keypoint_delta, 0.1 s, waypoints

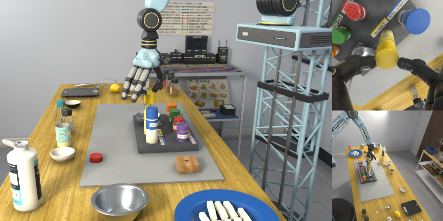R -60 346 1279, 0 100 0, -65 0 -76, 37, tips 0 -33 158, 30 113 167, 0 27 161, -30 104 171. Base. Camera 1455, 1 31 95, 100 -2 0

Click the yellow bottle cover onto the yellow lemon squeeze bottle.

R500506500491500489509500511t500504498i500500500m500494498r500499501 B501500500
